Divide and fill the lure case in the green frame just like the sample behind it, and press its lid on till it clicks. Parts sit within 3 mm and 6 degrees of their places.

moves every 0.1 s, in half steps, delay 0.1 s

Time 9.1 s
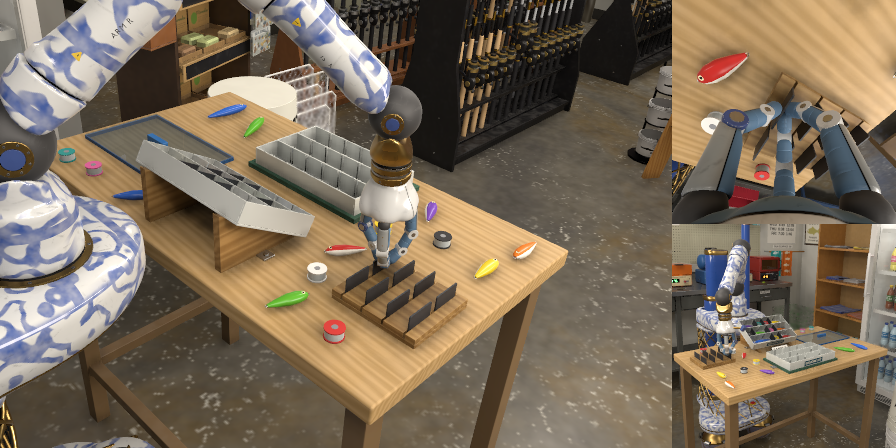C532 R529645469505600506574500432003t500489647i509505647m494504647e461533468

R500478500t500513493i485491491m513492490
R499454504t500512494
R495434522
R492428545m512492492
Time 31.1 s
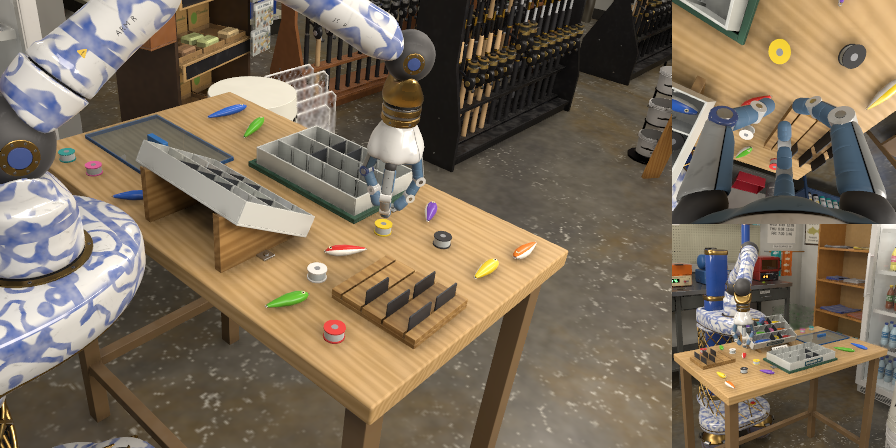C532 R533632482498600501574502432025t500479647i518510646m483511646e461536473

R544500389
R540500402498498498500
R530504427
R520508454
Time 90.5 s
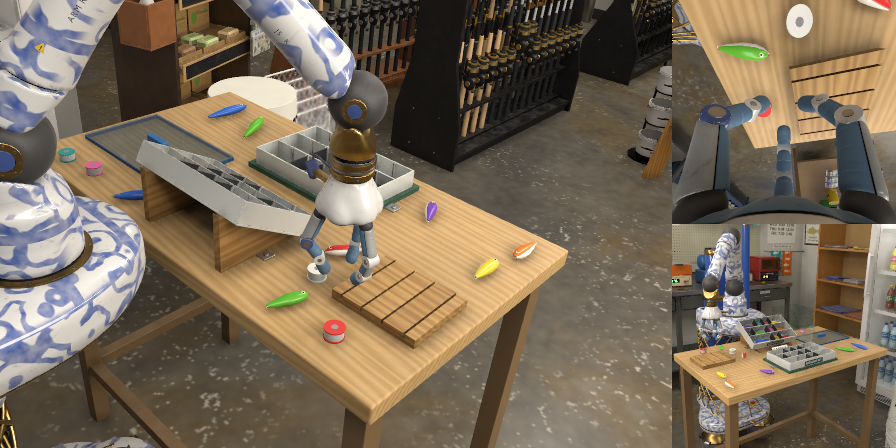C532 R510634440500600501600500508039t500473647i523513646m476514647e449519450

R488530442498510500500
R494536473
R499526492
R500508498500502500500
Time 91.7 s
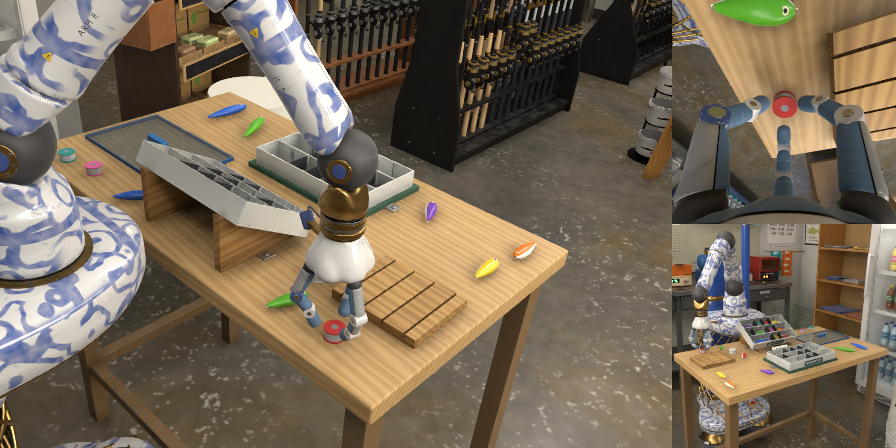C532 R509649432500600500600500502039t500473647i523513646m476514647e457525447

hold
R500500500
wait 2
R500500500t500503500i498499500m502499500
R502502500t500505500i496498500m504498500
Rt500505500m504498500
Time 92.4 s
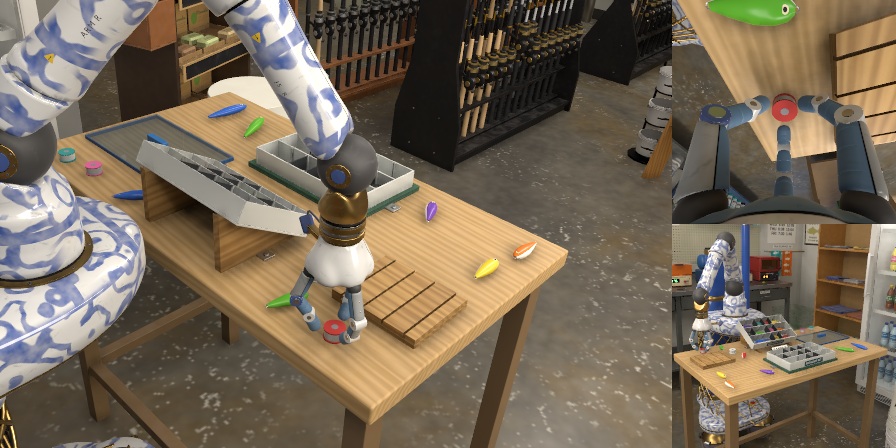C532 R509649432500600500600500502036t500474647i522513646m477513646e457525447

Rt500505500i496498500m504498500
Rt500505500i496498500m504498500
Rt500500499i501500500m504498500
Rt500502499i498498499m502499499
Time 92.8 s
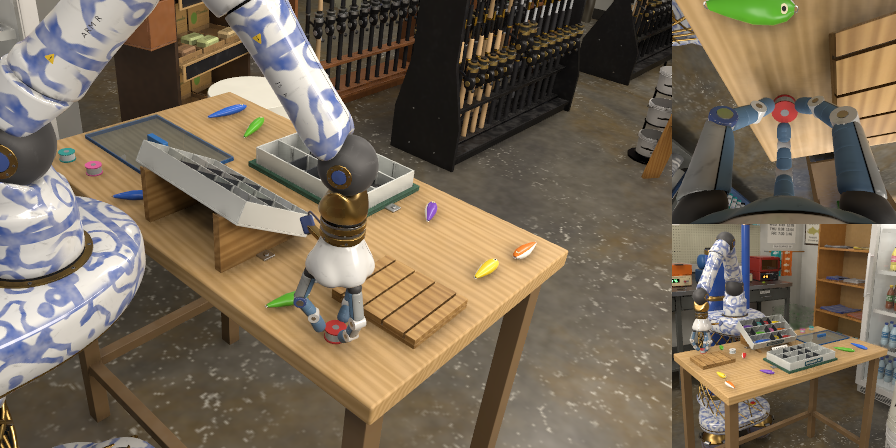C532 R509649432500600500600500502028t500479647i520512647m481511647e458525447

Rt500506498i493495497m506497497
Rt500508497i490494496m507496496
hold
Rt500506498i493496497m505497498
R500496500
R500484500
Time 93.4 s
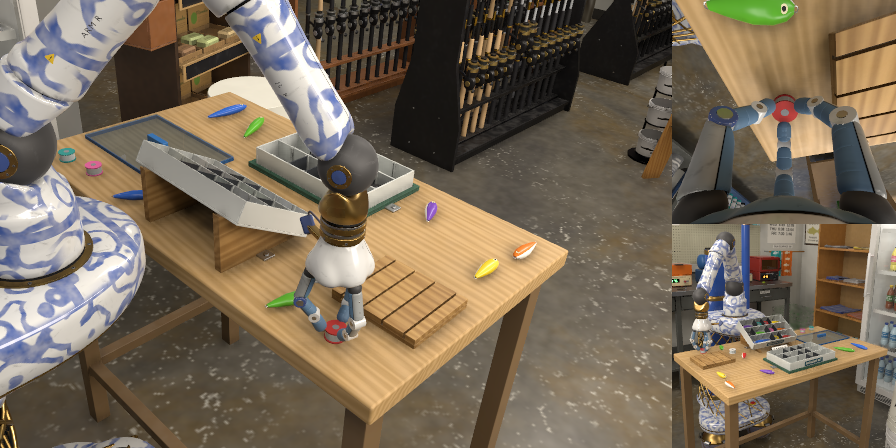C532 R509649432500600500600500502026t500480647i519511647m482511646e457525447

R500470502
R497452510t500503499i496497499m504497499
R496436526500502500500t500503499i496497499m505497498
R492436557500504500500t500501502i501501503m499500502
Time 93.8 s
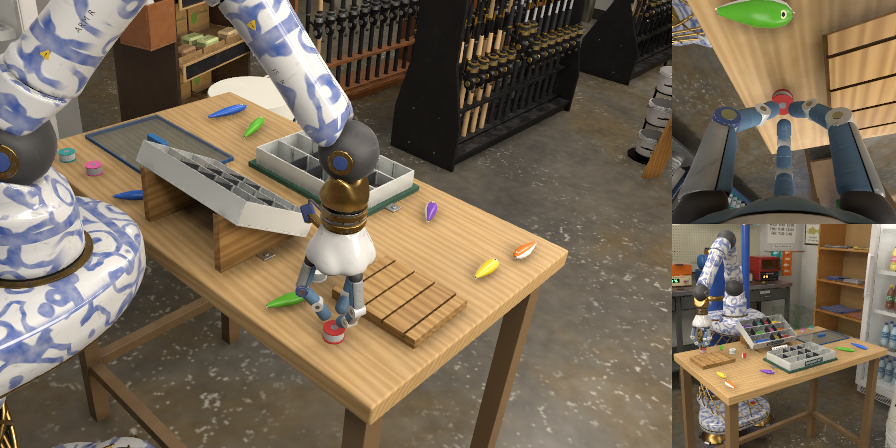C532 R509641434500600500600500502012t500486644i511507644m488507644e451520448

R488446587500506500500i501501503m499501503
R486462603500506502500t500501502i500500503m499500503
R490482569502504502500t500504501i497498501m502499501
R496496526t500505500i496497500m504498500
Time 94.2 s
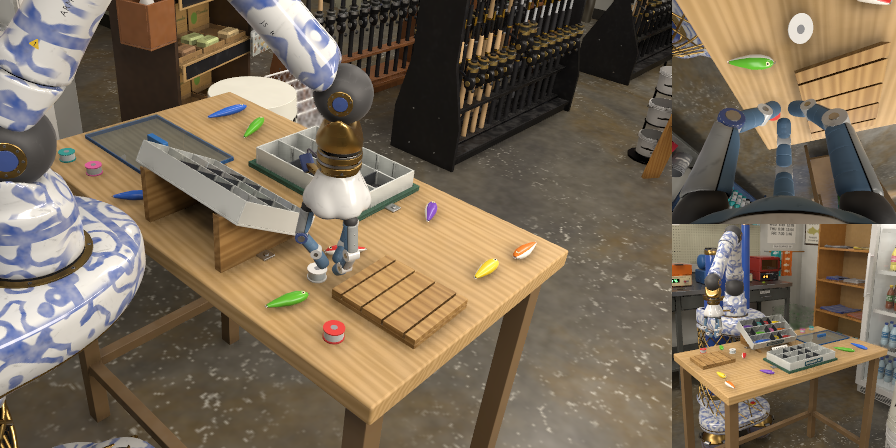C532 R507631451500600499600500498011t500488647i512507647m487507647e444516455

Rt500506500i495497500m505498500
R500500500500500500500t500502500i499500500m501499500
R502500486t500491500i506504500m495503500
R505500464500498500500t500485500i512507500m489506500
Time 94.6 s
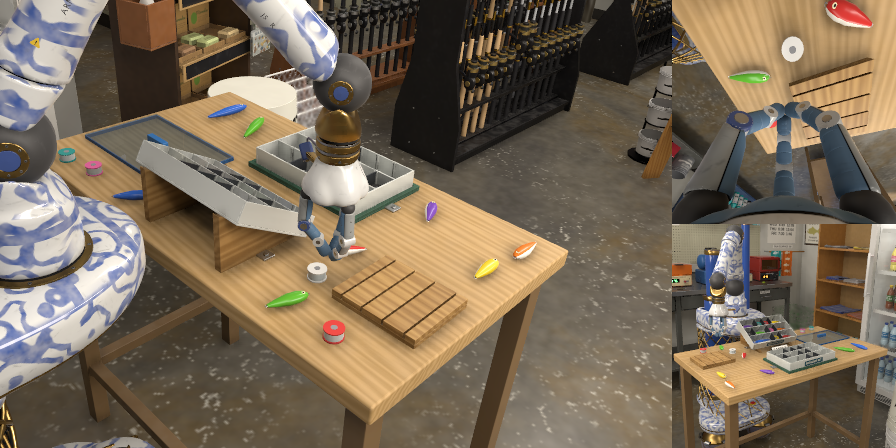C532 R507631452500600500600500498006t500490647i509506647m490506647e444516454

R508504441500496500500t500482500i514508500m486508500
R510510427500496500500m490506500
R510520427500496500500
R509532437500496500500
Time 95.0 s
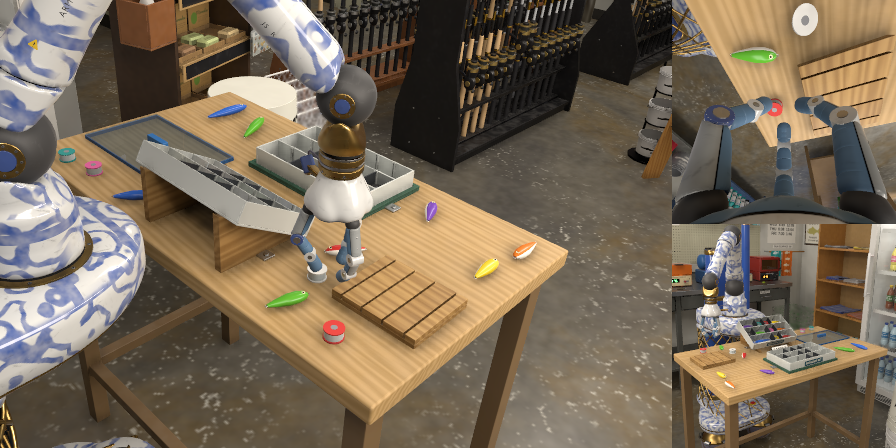C532 R508632439500600500600500500036t500473647i522513647m478513647e447518449

R505538460500496500500
R500536482
R499524494
R500510498
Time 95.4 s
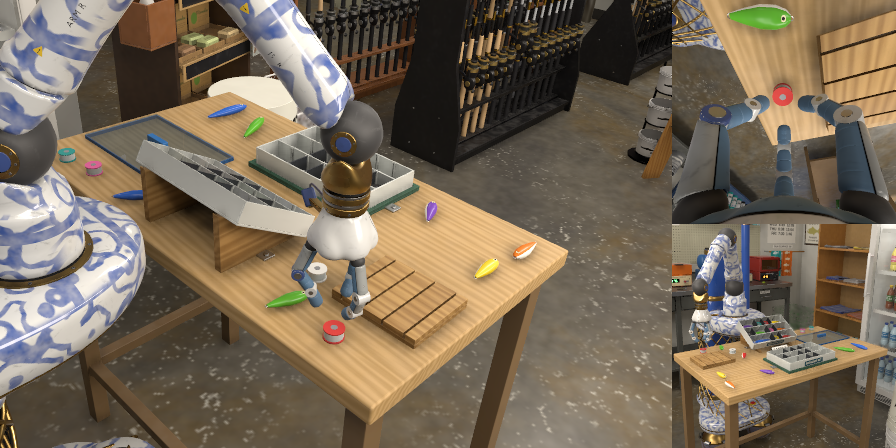C532 R509640432500600500600500503039t500472647i523514647m476514647e452521447

hold
hold
R498514500
R498530500
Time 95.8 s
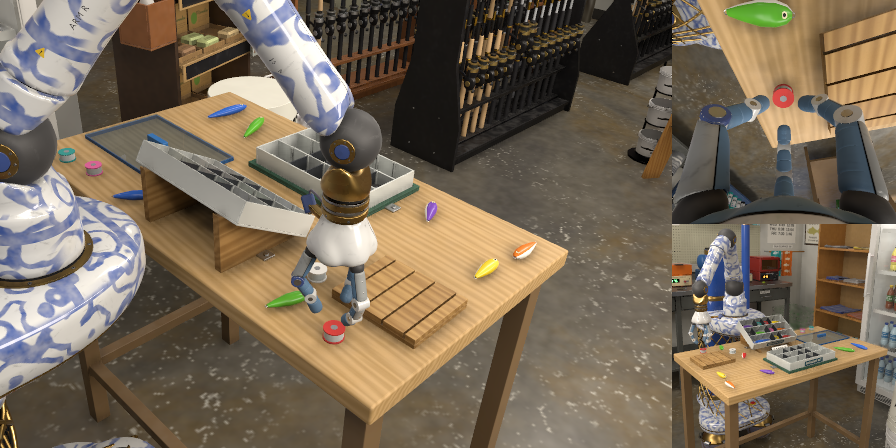C532 R509641432500600500600500502039t500472647i523514647m476514647e453522447

R500536500
R500532500
R498522500
R500514500
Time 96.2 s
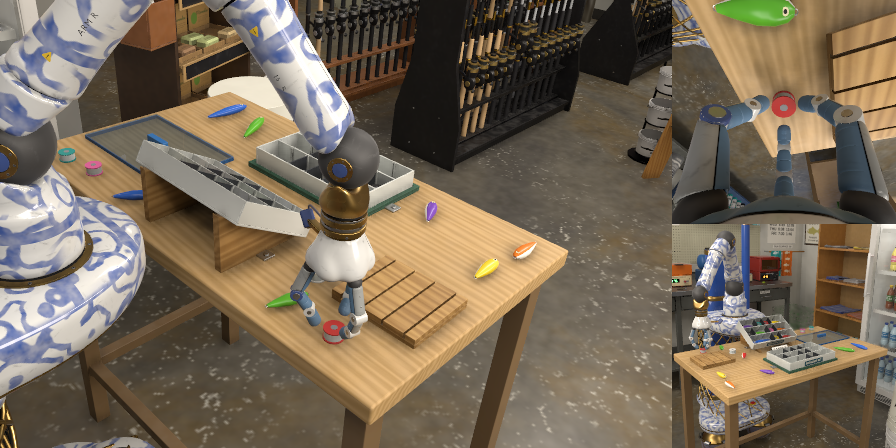C532 R509648432500600500600500502039t500472647i523514647m476514647e457525447

hold
hold
hold
R500500498t500506500i495497500m504497500
R500502498
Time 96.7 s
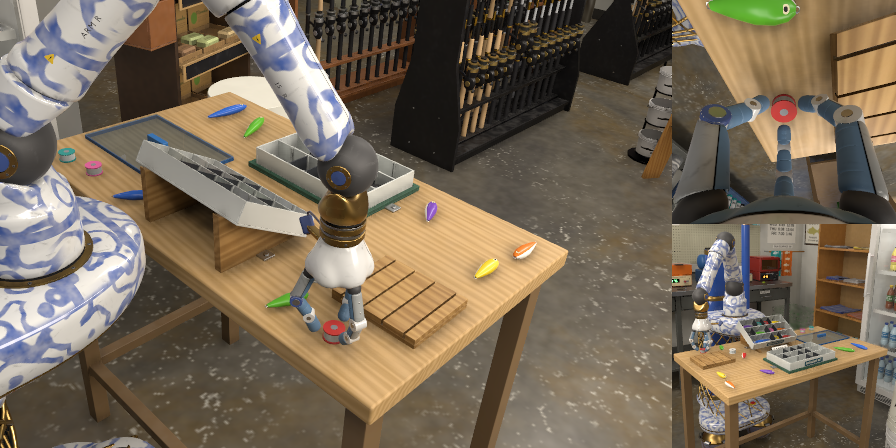C532 R509649432500600500600500502037t500474647i522513647m477513647e458525447

Rt500506500i495497500m504497500
Rm505498500
Rt500501499i499499499m505498500
Rt500504499i495497498m503499499
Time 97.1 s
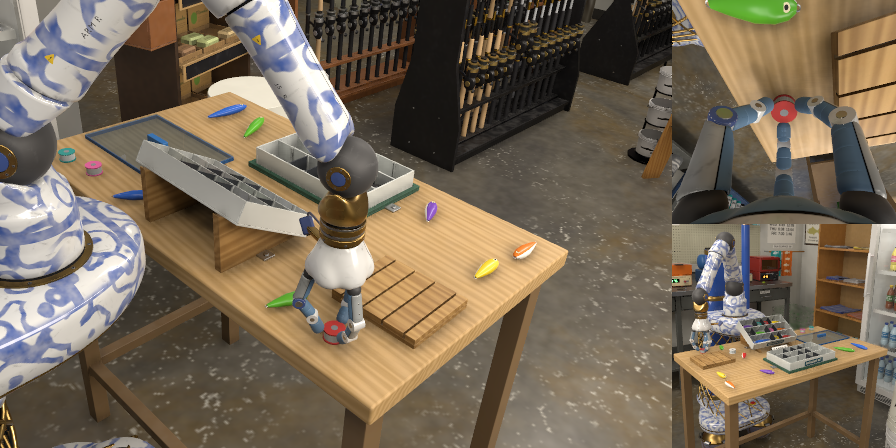C532 R509649432500600500600500502029t500478647i520512647m481511647e458525447

Rt500508497i491494496m506496496
Rt500509496i489493495m508495495
Rt500508497m508495496
hold
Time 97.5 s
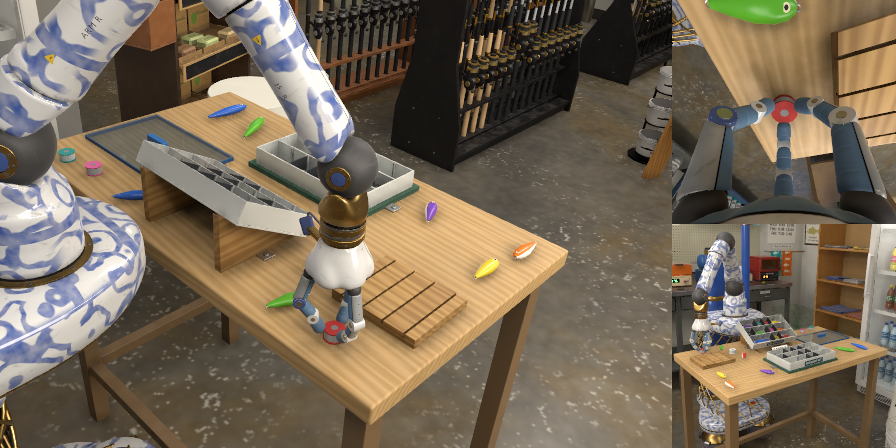C532 R509649432500600500600500502027t500479647i519511647m481510646e458525447

hold
R500496500
R500484500
R500468502
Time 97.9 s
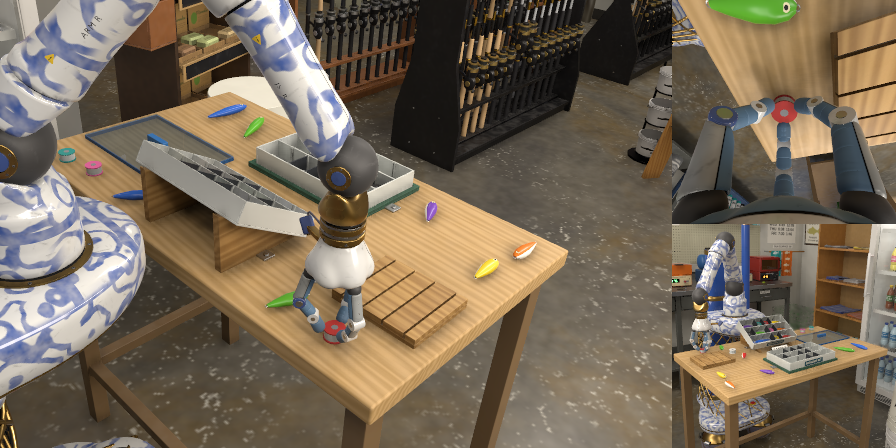C532 R509647432500600500600500502027t500479647i519511647m481510646e457524447

R496450512
R496436526500502500500
R492436557500504500500
R488444585500506500500t500509496i489493495m509495496
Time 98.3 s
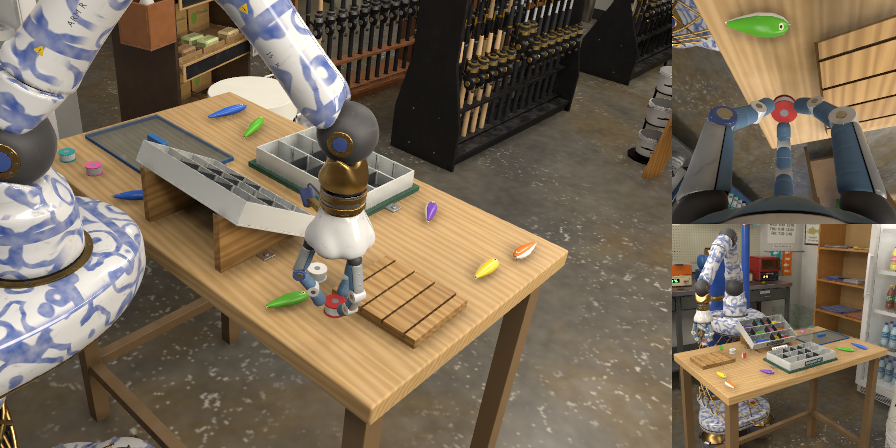C532 R508636438500600500600500501027t500479647i519511647m481510646e449519450

R485460607500506500500i488492494m510494495
R484476617500506502500t500510496i487491494m511494495
R485488621500508502500
R485494621500510500500t500507497i491493496m508496497
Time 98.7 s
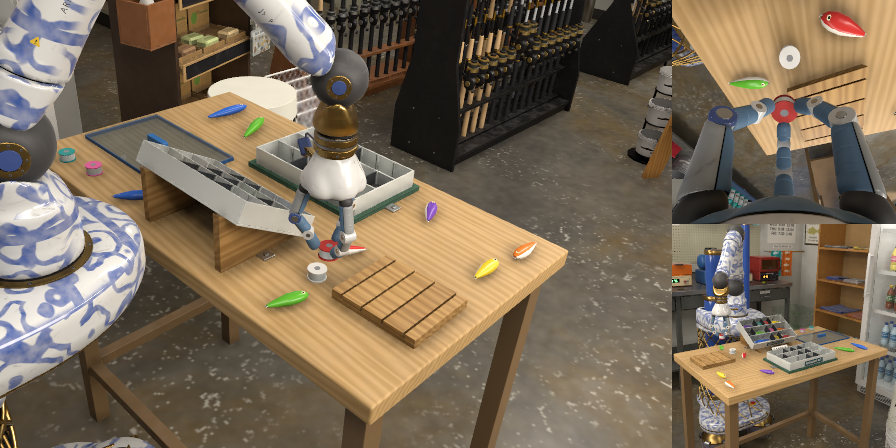C532 R505630465500600499600500495026t500479647i518511647m482510646e442516458

R483498621502508500500t500508497i490493495m509495496
R483500621502508500500t500509496i488492494m510494495
R485500621502510500500t500510496i487491494m511494495
R485498621502510500500
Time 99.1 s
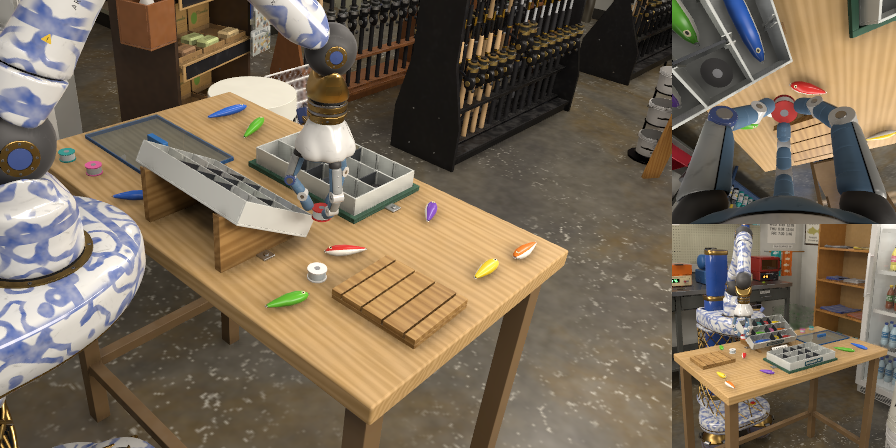C532 R502630491500600500599500488026t500479647i518511647m482510646e440518468

R483500621502508500500
R483500621502508500500
R485500621500508500500t500509497i489493495m509495496
R486500619500508500500t500508497i490493495m508495496
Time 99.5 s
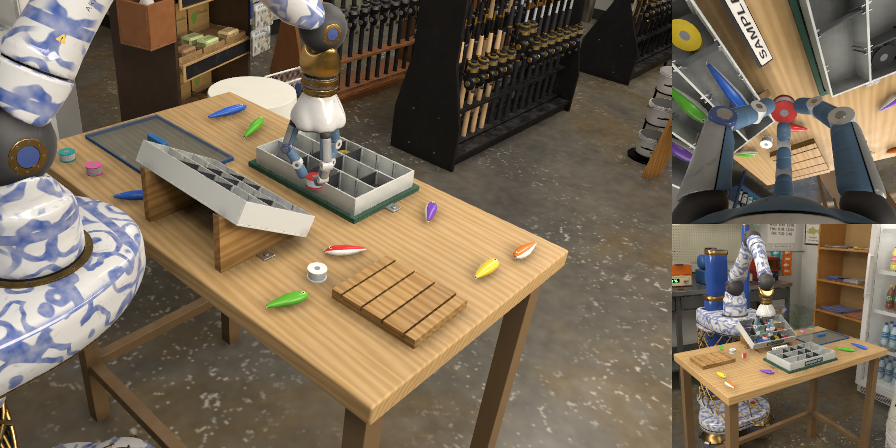C532 R499630517500600499598500482026t500479647i518511647m481510646e439523480

R484500619502506500500t500507497i491493495m508496497
R484500615502506500500t500508496i489493494m509495496
R488508601502506500500t500509496i488492494m510495496
R491516582t500510496i487492494m511494495
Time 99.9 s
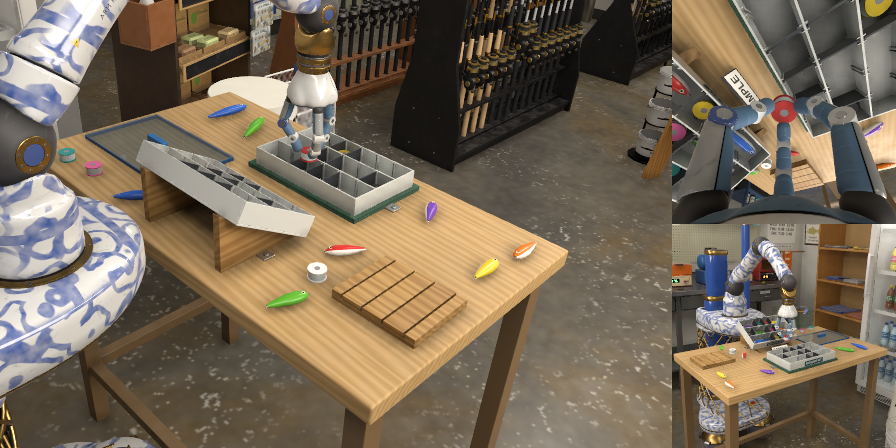C532 R496630538500600499597500477026t500479647i518511647m481510646e439532492

R495526552502502498500
R497530524
R499520508t500509497i489492495m510495496
Rt500507498i491493496m508496497
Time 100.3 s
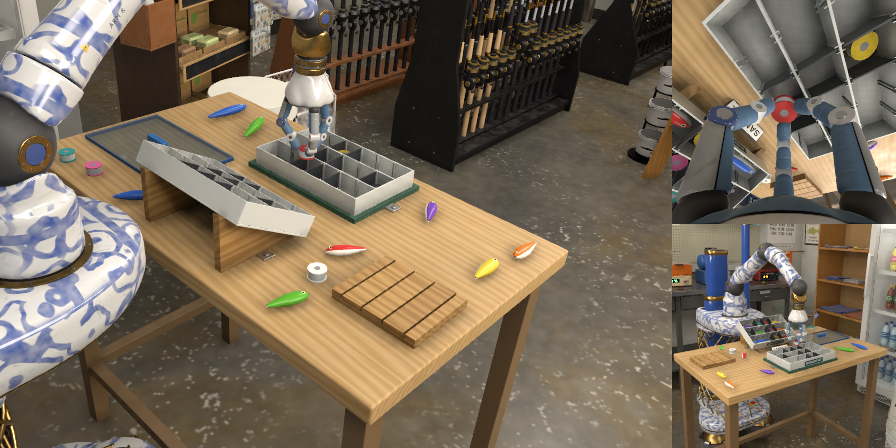C532 R495635545500600500597500477026t500479647i518511647m481510646e440537497

hold
R500500498t500507497
R500502498
R502508500
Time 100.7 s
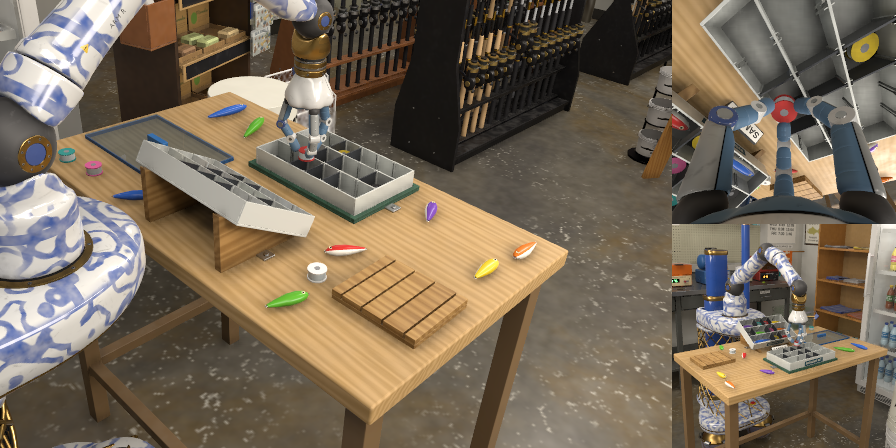C532 R495636545500600500597500477027t500479647i519511647m481510646e440537496

R502516500
R502522500
R500522500
R500516500
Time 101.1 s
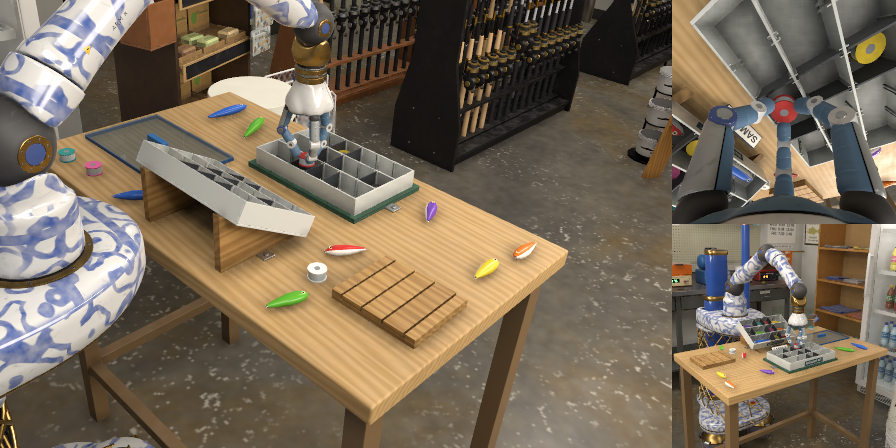C532 R495640545500600500597500477027t500479647i519511647m481510646e441539498

R500510500
hold
hold
hold
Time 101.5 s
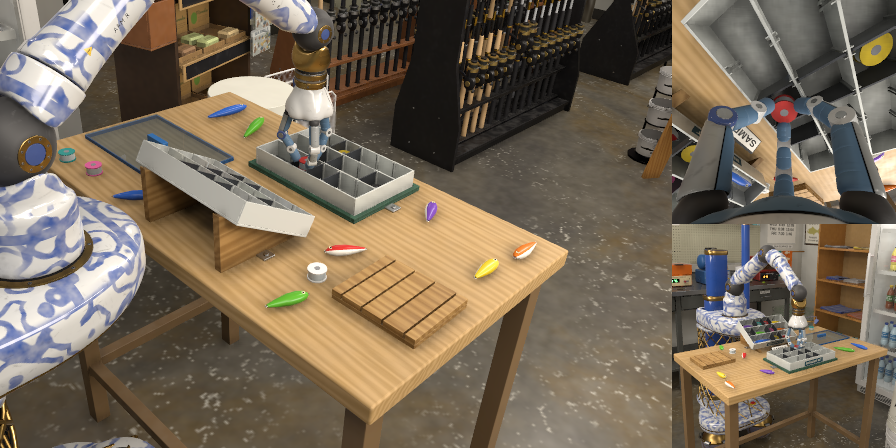C532 R495641545500600500597500477027t500479647i519511647m481510646e442539498

hold
hold
hold
R500500498
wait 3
Rt500496499i503502500m497502500
Rt500497499
Rt500497499
Rt500495500i503502500m497502500
